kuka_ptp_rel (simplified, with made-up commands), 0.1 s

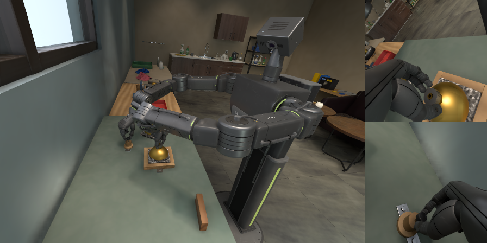R joints 81 35 -90 77 74 -47 17, 649 -132 49, 0 1 -100, 87 50 1, 4, tips 13 27 104, 13 50 105, 5 38 53, -9 36 47, -18 35 43. L joints 89 14 -96 64 128 -76 -83, 520 -16 85, 0 0 -100, 59 81 0, 31, tips 15 -18 105, 21 -62 105, 4 -61 105, -8 -34 49, -18 -33 45. Torso joints 725. Base. Camera 645 559 512, -32 -83 -46, -95 30 11

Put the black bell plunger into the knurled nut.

R: GRIP(0.0)
L: PTP_REL {A1 -0.02, A2 -0.03, A3 0.02, A4 -0.05, A5 -0.01, A6 -0.02, A7 -0.01}
L: GRIP(33.4)
L: SET_middle({middle_x 1.0, middle_y 0.2, middle_z 0.0})
L: SET_ring({ring_x 0.0, ring_y 1.1, ring_z 3.4})
